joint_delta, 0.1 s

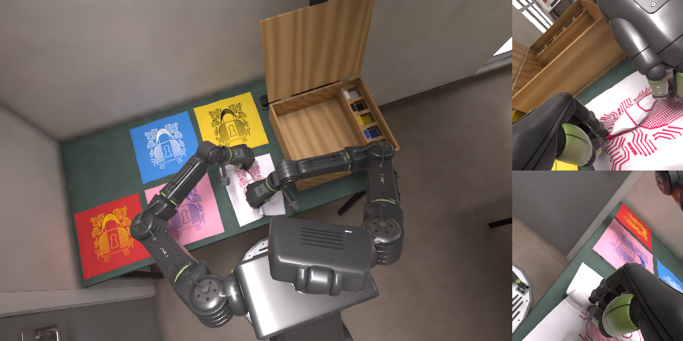R joints 58 33 -82 121 67 -57 -9, 304 21 44, 1 1 -100, -5 100 1, 0, tips 18 40 122, 23 53 125, 5 45 124, -13 47 122, -27 49 109. L joints 61 30 -74 91 88 -60 -38, 455 21 42, 0 -1 -100, -1 100 -1, 0, tips 15 -40 122, 22 -49 125, 3 -44 124, -12 -47 122, -28 -49 110. Torso joints 412. Base. Camera 43 82 1194, 32 -8 -95, -32 -95 -3

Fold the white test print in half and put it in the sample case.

R518501513515519482513500t501527486i496481491m500494496r500500500l500500500 L516504509515507482516500t504471485i497516491m502506496l500499500 B500500500
